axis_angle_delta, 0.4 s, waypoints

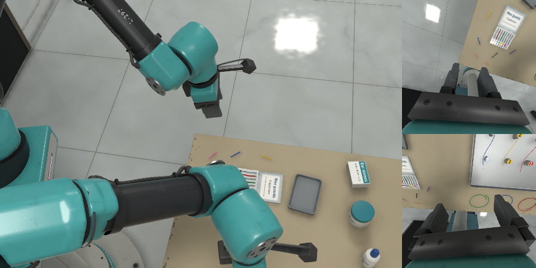R 638 -236 185, 0 0 -100, 0 -100 0, 94. L 607 140 173, 17 -3 -99, -10 -99 1, 39. Camera 600 -463 992, -3 54 -84, 99 -7 -8

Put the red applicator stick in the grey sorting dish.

right position: 0.0 0.0 0.0
left position: 6.9 -10.6 -9.7; rotation: -0.12 -0.86 -0.50 16.9; gripper: 0.8
